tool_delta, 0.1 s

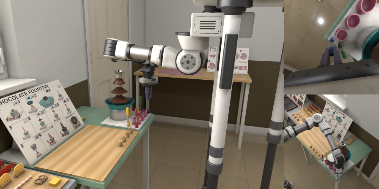R 41 434 1394, 1 100 1, -85 1 -53, 12. Base. Camera 562, 0 29 96, 100 0 0

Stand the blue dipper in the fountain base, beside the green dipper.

R500502512501500500488
